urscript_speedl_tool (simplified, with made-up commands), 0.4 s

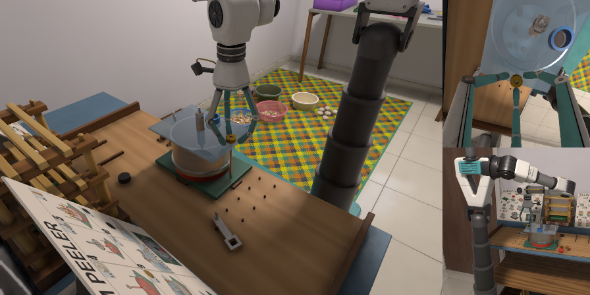R 18 400 570, 0 100 0, 78 0 63, 34, tips 0 -23 200, 20 12 199, -20 12 199. Base. Camera 567, -1 60 80, 100 2 0

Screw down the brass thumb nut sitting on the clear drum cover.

speedl(in_tool([0.000, 0.000, 0.000, 0.00, 0.01, -2.12]), a=5)
rq_move(210)
set_thumb([0.000, 0.007, 0.000])
set_index([-0.005, -0.002, 0.000])
set_middle([0.005, -0.003, 0.000])
set_base([0.000, 0.000, 0.000])
